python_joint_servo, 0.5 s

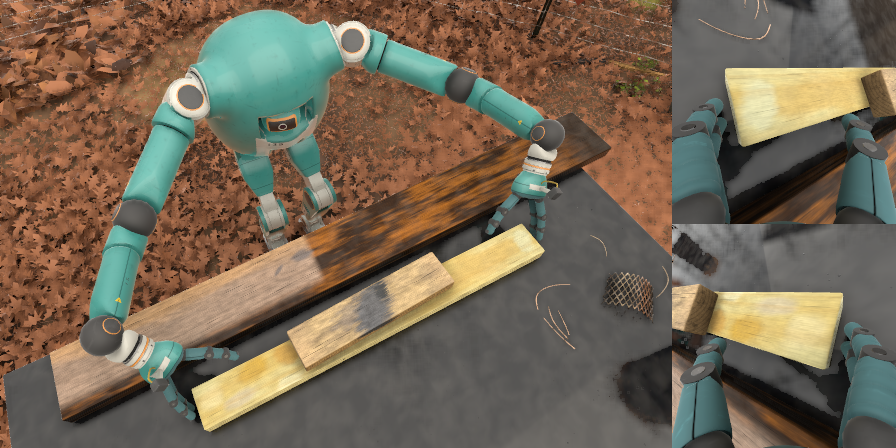R joints 83 61 -7 43 -95 83 -113, 719 -430 59, 51 51 -69, 31 -86 -40, 126, tips 0 -75 146, 12 74 147, -12 74 147. L joints 81 64 -21 59 -88 74 -96, 721 350 59, 49 -50 -72, -29 -87 41, 126, tips 0 75 145, 12 -74 147, -12 -74 147. Torso joints 365. Camera 1013 -264 1008, -46 22 -86, 46 89 -2
right.servo_j([1.443, 1.071, -0.121, 0.743, -1.664, 1.443, -1.970])
right.gripper.move(0.126)
right.move_thumb(0.000, -0.075, 0.146)
right.move_index(0.012, 0.074, 0.147)
right.move_middle(-0.012, 0.074, 0.147)
left.servo_j([1.413, 1.115, -0.364, 1.036, -1.539, 1.297, -1.675])
left.gripper.move(0.126)
left.move_thumb(0.000, 0.075, 0.145)
left.move_index(0.012, -0.074, 0.147)
left.move_middle(-0.012, -0.074, 0.147)
torso.move(0.365)

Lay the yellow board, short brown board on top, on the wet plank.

right.servo_j([1.350, 1.028, -0.102, 0.976, -1.701, 1.397, -1.791])
right.move_index(0.012, 0.072, 0.148)
right.move_middle(-0.012, 0.072, 0.148)
left.servo_j([1.407, 1.077, -0.405, 1.160, -1.593, 1.238, -1.535])
left.move_index(0.012, -0.072, 0.147)
left.move_middle(-0.012, -0.072, 0.147)
torso.move(0.366)
